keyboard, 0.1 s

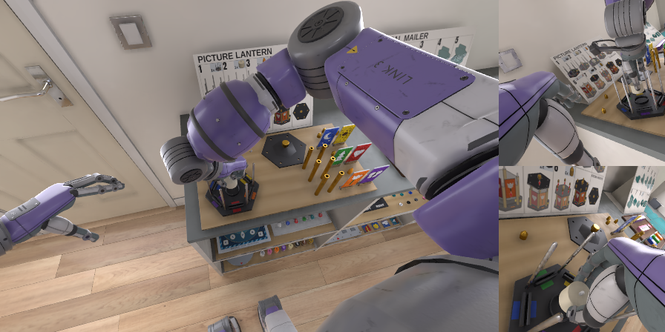R -54 490 301, 0 100 -1, 73 0 68, 30, tips 16 24 124, 24 70 125, 6 69 125, -10 43 56. L -312 407 169, 38 88 27, -34 40 -85, 96, tips 15 12 123, 21 -106 124, 4 -106 125, -13 -107 122. Base. Head -21 55. Camera 1401, 0 82 58, 100 0 0

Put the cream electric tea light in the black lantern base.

R> f7 x15
